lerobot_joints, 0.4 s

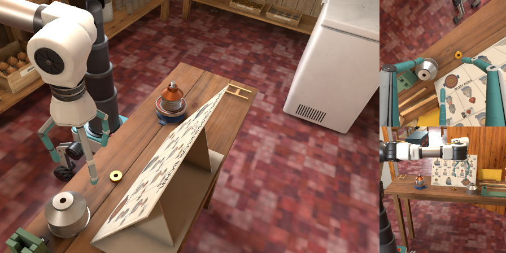R joints 63 91 -71 103 89 -82 -10, 416 -609 151, 0 1 -100, 92 38 0, 113, tips 0 -63 200, 55 31 200, -54 32 200. Torso joints 466. Base. Camera 750 -942 715, -20 69 -70, 92 38 11
{"j1.pos": 63.2, "j2.pos": 90.6, "j3.pos": -70.7, "j4.pos": 103.4, "j5.pos": 88.6, "j6.pos": -82.3, "j7.pos": -9.7, "grip.pos": 65, "thumb_x.pos": 0.0, "thumb_y.pos": -63.0, "thumb_z.pos": 199.7, "index_x.pos": 54.5, "index_y.pos": 31.4, "index_z.pos": 199.6, "middle_x.pos": -54.3, "middle_y.pos": 31.6, "middle_z.pos": 199.9, "t1.pos": 466.3, "forward.pos": 0.0, "left.pos": 0.0, "turn_left.pos": 0.0}

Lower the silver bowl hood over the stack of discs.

{"j1.pos": 59.5, "j2.pos": 88.9, "j3.pos": -72.1, "j4.pos": 89.0, "j5.pos": 89.5, "j6.pos": -77.2, "j7.pos": -24.0, "grip.pos": 65, "thumb_x.pos": 0.0, "thumb_y.pos": -63.2, "thumb_z.pos": 199.9, "index_x.pos": 54.8, "index_y.pos": 31.6, "index_z.pos": 199.6, "middle_x.pos": -54.5, "middle_y.pos": 31.9, "middle_z.pos": 199.9, "t1.pos": 466.3, "forward.pos": -0.1, "left.pos": 0.1, "turn_left.pos": 0.0}
